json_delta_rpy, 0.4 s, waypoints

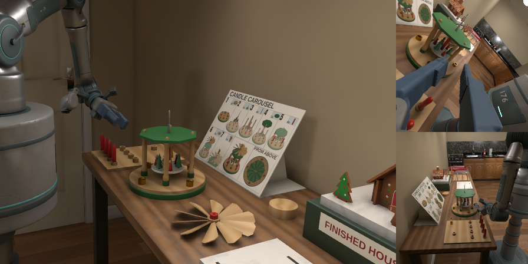R 428 81 165, -4 -97 -25, -90 -7 44, 29. Base. Camera -234 -1080 481, 64 72 -25, 75 -66 5

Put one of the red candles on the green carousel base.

{"arm": {"position": {"x": 1.1, "y": 7.0, "z": -1.9}, "rotation": {"roll": 7.1, "pitch": -22.8, "yaw": -15.1}}, "base": {"forward": 0.1, "left": 0.0, "turn_left": 0.0}}
